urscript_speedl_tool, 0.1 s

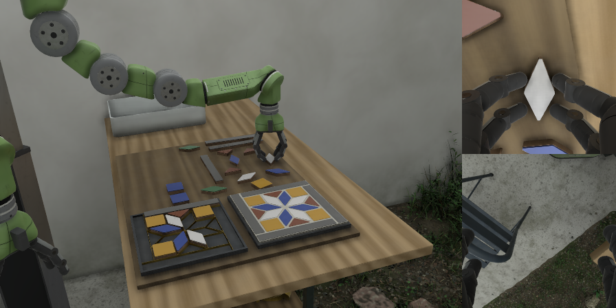R -379 493 570, 0 100 0, 49 0 87, 126, tips 18 -74 147, 18 74 147, -18 74 147, -18 -74 147. L 101 595 1303, 0 100 -1, 100 0 -1, 24, tips 18 20 147, 18 -20 147, -18 -20 147, -18 20 147. Base. Camera 630, -2 41 91, 100 5 0

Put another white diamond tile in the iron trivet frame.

speedl(in_tool([0.000, 0.000, 0.000, 0.00, 0.00, 0.00]), a=5) # right
rq_move(0) # right
set_thumb([0.000, 0.000, 0.000]) # right
set_index([0.000, 0.000, 0.000]) # right
set_middle([0.000, 0.000, 0.000]) # right
set_ring([0.000, 0.000, 0.000]) # right
speedl(in_tool([0.000, 0.000, 0.000, 0.00, 0.00, 0.00]), a=5) # left
rq_move(224) # left
set_thumb([0.000, -0.025, 0.000]) # left
set_index([0.000, 0.027, -0.001]) # left
set_middle([0.000, 0.027, -0.001]) # left
set_ring([0.000, -0.027, 0.000]) # left
set_base([0.000, 0.000, 0.00])
